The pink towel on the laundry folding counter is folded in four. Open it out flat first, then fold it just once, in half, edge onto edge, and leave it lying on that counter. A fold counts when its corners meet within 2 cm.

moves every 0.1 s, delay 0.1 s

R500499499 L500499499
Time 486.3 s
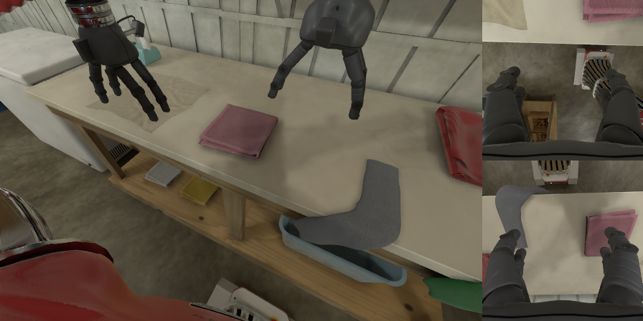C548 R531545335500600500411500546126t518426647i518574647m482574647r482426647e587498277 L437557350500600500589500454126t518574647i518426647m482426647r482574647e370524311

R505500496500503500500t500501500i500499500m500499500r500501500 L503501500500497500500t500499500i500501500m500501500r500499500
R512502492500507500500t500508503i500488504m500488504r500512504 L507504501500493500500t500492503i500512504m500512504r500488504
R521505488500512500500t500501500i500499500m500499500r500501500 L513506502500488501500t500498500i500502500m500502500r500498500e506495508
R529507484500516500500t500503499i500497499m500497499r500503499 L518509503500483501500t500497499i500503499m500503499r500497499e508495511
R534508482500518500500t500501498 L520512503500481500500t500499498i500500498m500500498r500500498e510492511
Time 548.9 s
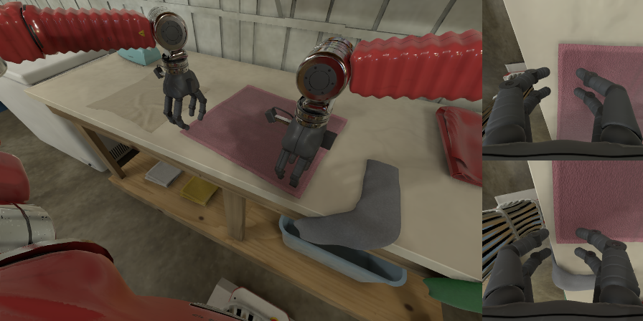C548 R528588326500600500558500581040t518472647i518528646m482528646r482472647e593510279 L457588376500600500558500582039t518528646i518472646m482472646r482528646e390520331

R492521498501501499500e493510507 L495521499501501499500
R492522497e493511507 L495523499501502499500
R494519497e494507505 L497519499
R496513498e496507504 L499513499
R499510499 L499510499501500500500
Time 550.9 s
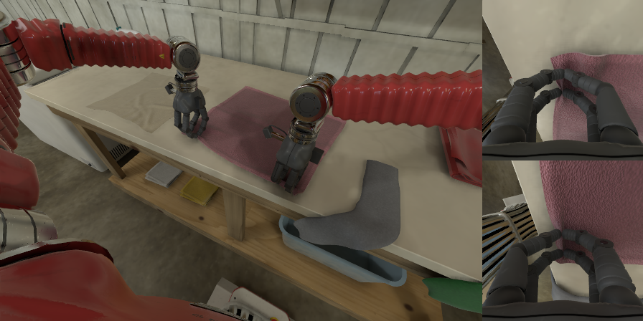C548 R527602328494600492560510580000t518491643i518507642m482508642r482493642e591521282 L458602379494600492559510580000t518507643i518497642m482492643r482507643e397523336

R501499502i500467478m500465477 L501499502500500500500t500477487i500530479m500535476r500465476
R501499502t500524486m500465476 L502499502t500476485i500531477m500536474r500464474
R502499502i500467477 L503499503i500532477
R502499502r500535476 L502499502m500537474r500464474
Rm500465475r500535475
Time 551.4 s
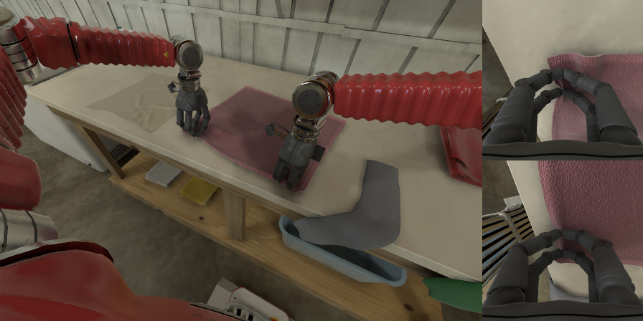C548 R528602329494599492559511580000t518491643i518507642m482508643r482493643e592522282 L459602380494600492560510580000t518506643i518497642m482492643r482507643e399523337

R500499500t500525485
Rm500464475 Lt500476485
Ri500466476
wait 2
R502487503502500498500 L503488504502500498500
R506475508504500497500 L506475508504500497500
R508468511506500496500e498477496 L508467511506500496500r500463473
R512465515506500495500e496475496 L511465515507500496500
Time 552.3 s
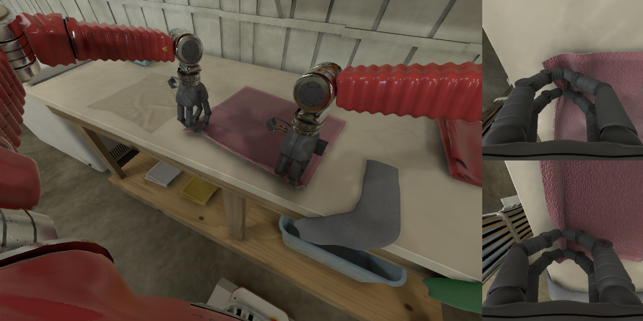C548 R529599331495600494560508580000t518491643i518507643m482508643r482493643e592519282 L460599382496600494560507580000t518506643i518497642m482493644r482507644e399522337

R516466522507500494500 L516467522507500495500t500504504i500495505m500495503r500506503
R521469529508500494500 L522469529508500494500t500502504i500496505
R524472532509500494500 L525472533509500494500t500501503i500497504r500505502e518490507
R526472535510500493500 L526472535509500493500t500496500i500502501e521489508
R527474536510500493500 L526474536510500493500t500494499i500504500
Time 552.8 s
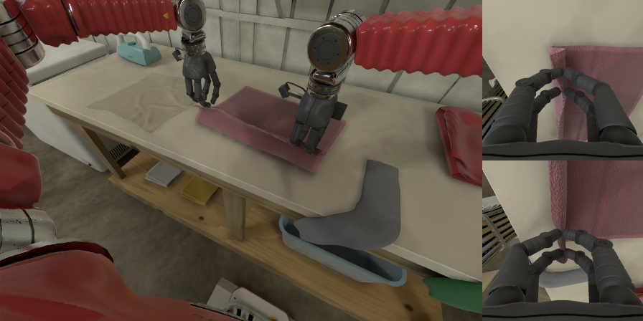C548 R538582343505600506560492580000t519492643i518507643m482508643r482493643e590508280 L469582394505600507560491580000t518508647i518493646m482490646r482510646e404517338

R518483525507500495500 L518483524508500495500t500494499i500505500m500499500
R507493509 L507494509t500494499i500506499
Lt500495498i500507497m500506498r500495498
L499498498i500508496m500507498r500494498
Lt500495497
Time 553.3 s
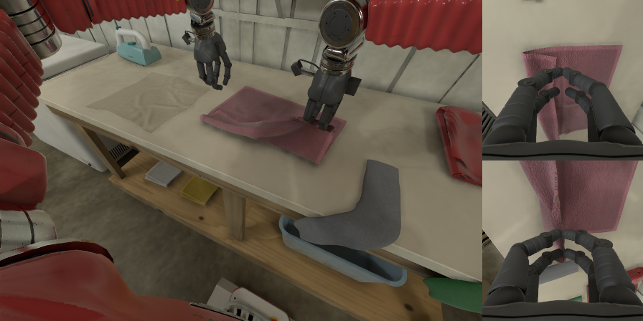C548 R547574356513598518558478578000t519492643i518507643m482508643r482493643e588506280 L479574407513597518558477578000t518505648i518493648m482488646r482512646e410514341

hold
R503499504502500498500 L503499504502500499500t500496498i500507497
R517502523510500493500 L518502524509500493500t500496498
R531506542516500488500 L532506542515500488500i500506497
R533511545517499487500e493508506 L533511545517500487500
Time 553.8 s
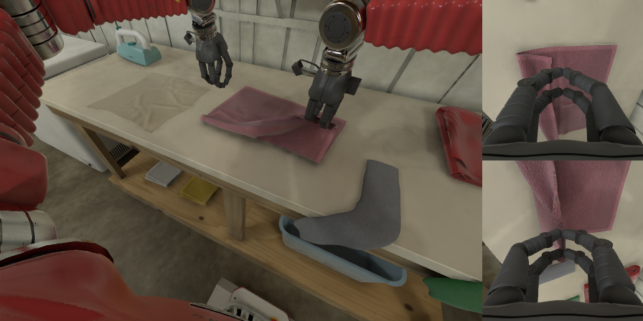C548 R551574360517596524557471577000t519492643i518507643m482508643r482493643e588506281 L482574411517596524557471577000t518506647i518494647m482493645r482508645e412516342

R527512537515499489500e493507506 L527512537516500488500
R519509525512500492500 L518509525512500491500t500496498
R512506517509500494500 L513505516508500494500
R506503509 L507503509505500497500t500497498
R502500502502500499500 Li500505498
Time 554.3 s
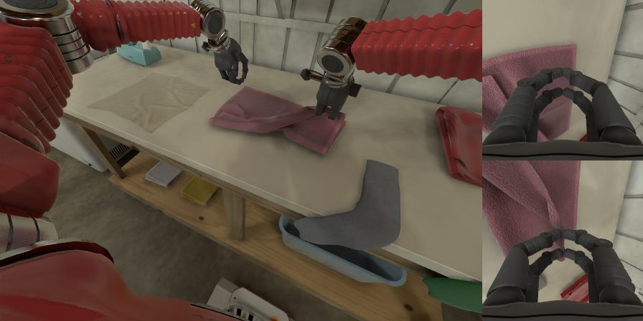C548 R564580379533583545549444567000t519492643i518507643m482508643r482493643e585511283 L496580430533583545550444567000t518506647i518494647m482493645r482508645e419522345

R500498498
hold
hold
hold
R500499499 Lt500497498
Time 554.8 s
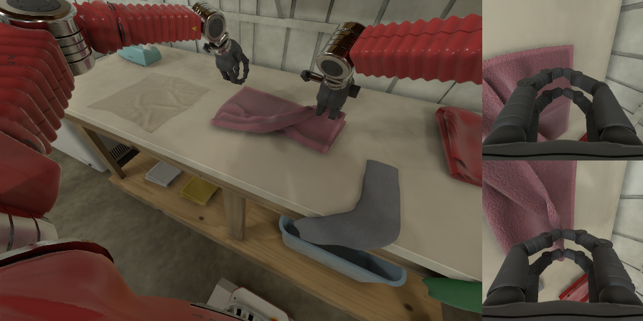C548 R565580379534582546549443566000t519492643i518507643m482508643r482493643e585511283 L496580430534582546549443566000t518506647i518494647m482493645r482508645e418523345

hold
Li500504498
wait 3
L498499492496498502500t500497499
L497500484492497505500t500500499i500501499m500500501r500500501
L497500478489497507500t500507500i500493500m500495501r500504501
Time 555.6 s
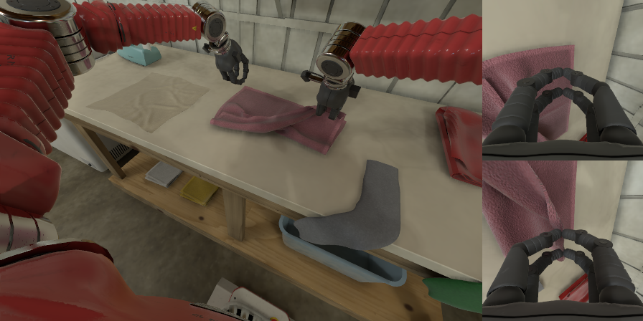C548 R565580379534582546549443566000t519492643i518507643m482508643r482493643e585511283 L496580429533583545549445568000t518507646i518494647m482493645r482508645e419522345

L496501476487496508500m500497501r500502501
L495502475487496508500t500508500i500491501m500494501r500505501
L495502475487496508500t500503501i500495501m500497501r500503501
L495502474487496508500t500505500i500494500m500494500r500506500
L496502475486496508500t500502500i500497500m500496500r500504500e513492501
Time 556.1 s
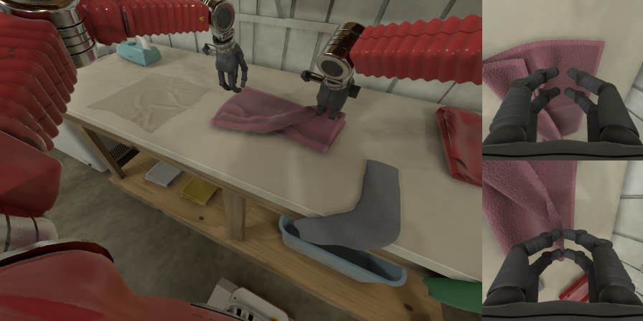C548 R565580379534582546549443566000t519492643i518507643m482508643r482493643e585511283 L493582416518595526550468581013t518515646i518486647m482488647r482512646e422519346

L496503475486496508500t500505500i500495500m500493500r500506500e514495502
L496502476487497508500t500501500i500498500m500497500r500503500e512499502
L495502479489497507500t500504500i500496500m500495500r500505500e510499502
L496500485492498505500t500506500i500493500m500493500r500507500
L498500491496499503500t500509500i500491500m500490500r500510500
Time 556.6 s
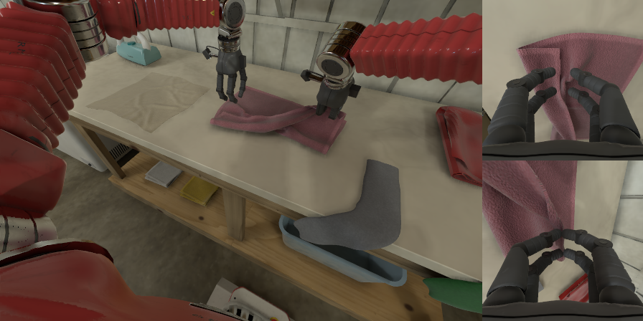C548 R565580379534582546549443566000t519492643i518507643m482508643r482493643e585511283 L490584404504600506547493588022t518519647i518481647m482482647r482517646e428517346

Lt500508500i500491500m500490500r500510500
hold
hold
L499499499i500499500m500499500r500501500
L493506502502501498500
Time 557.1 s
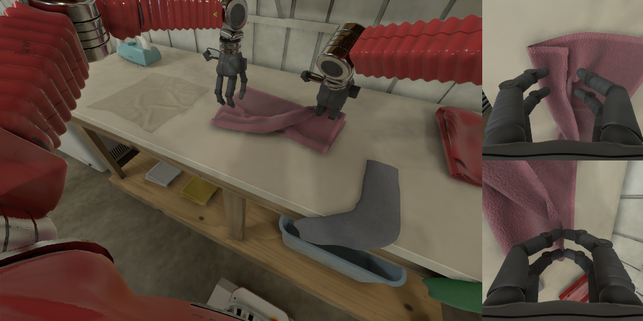C548 R565580379534582546549443566000t519492643i518507643m482508643r482493643e585511283 L490585401500600500546500589042t518529646i518471647m482471647r482529646e429517347

L486514504504502497500
L487521504504501497500
L493524501
L498523500
L500518500
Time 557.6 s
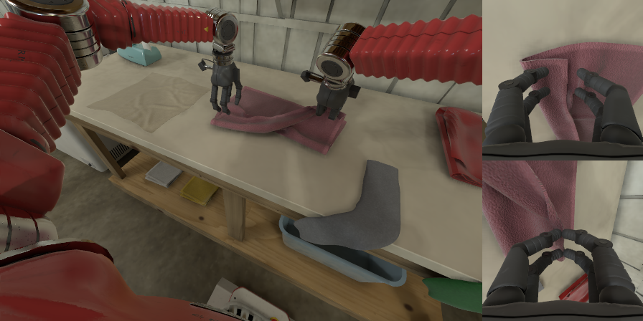C548 R565580379534582546549443566000t519492643i518507643m482508643r482493643e585511283 L486594403503600505547494588043t518529646i518471647m482471647r482529646e423521346

L500514499
L500511498t500499500i500502500m500502500r500499500
L499505498501500500500t500498500i500504499m500504500r500497500
L498501497t500490498i500515496m500515497r500486497
L498501497501500499500t500498500i500503500m500502500r500498500
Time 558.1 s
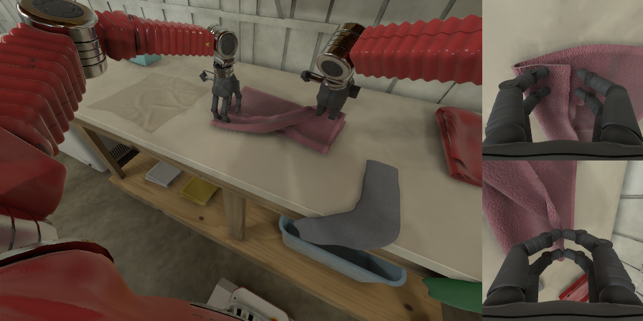C548 R565580379534582546549443566000t519492643i518507643m482508643r482493643e585511283 L485601403503600505547494588041t518529646i518471647m482472646r482529646e424524347

L498500497502500499500t500496501i500503501m500503501r500497501
L498499497503500498500t500499500i500500501m500501500r500499500
L497500495504500498500t500485495i500519494m500520493r500479493
L497500495505500498500t500473487i500536482m500536481r500461480
L498499496505500497500t500469484i500540475m500541475r500458475
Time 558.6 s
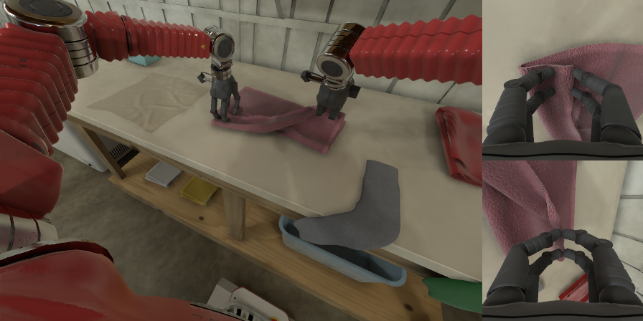C548 R565580379534582546549443566000t519492643i518507643m482508643r482493643e585511283 L485601401505599509547490588022t518520645i518483645m482483644r482519645e419524346

L498498496503500498500i500531480m500533479r500466479
L498498496t500477488
L498499496i500531480
L497499496m500534478r500466478
L497499496t500477487i500532479
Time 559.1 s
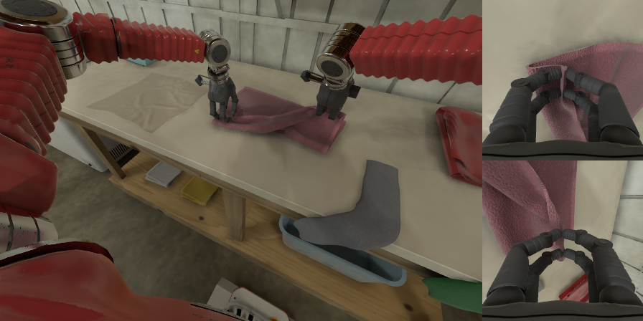C548 R565580379534582546549443566000t519492643i518507643m482508643r482493643e585511283 L484602400508599514547484587002t518510642i518493642m482492642r482509642e415524344

L498499495
L498499495t500476487i500533478m500534477r500465477
L498499496
hold
Lt500476486m500535476r500464476
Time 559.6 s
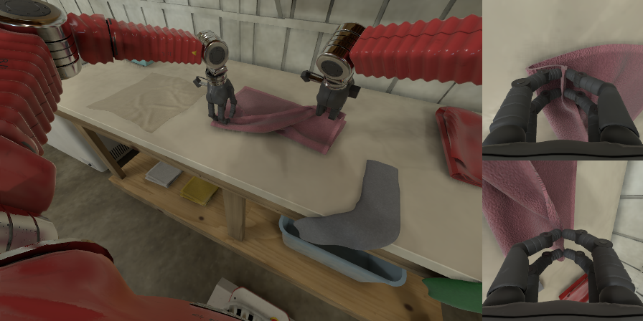C548 R565580379534582546549443566000t519492643i518507643m482508643r482493643e585511283 L483602398508599514547484587002t518510643i518492642m482492643r482509643e413524344

Li500534477
L499497499t500475486
L498487500498501501500
L497477501495502503500
L497470502493502504500t500475485i500535476m500536475r500463475
L497469502493502504500e513487502
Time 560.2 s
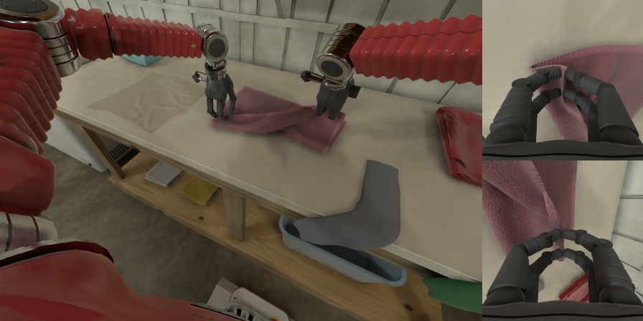C548 R565580379534582546549443566000t519492643i518507643m482508643r482493643e585511283 L482597398506599510548488587002t518510644i518492643m482492643r482509643e414522344

L497470502494503503500e513486502
L497476501495502503500
L498484500497501502500
hold
hold
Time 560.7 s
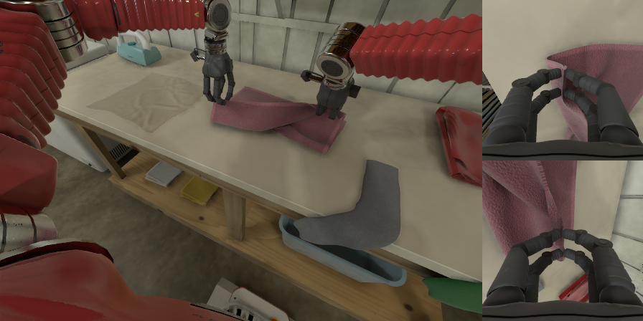C548 R565580379534582546549443566000t519492643i518507643m482508643r482493643e585511283 L480584399501600500552500586002t518510644i518492643m482492643r482509644e419516344

hold
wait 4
R497489496497500502500 L500489505501502500500
R494479492494500505500 L500478511503503499500
R492472489492500506500 L501471515504504498500
R491470487490500507500 L501469517504504497500
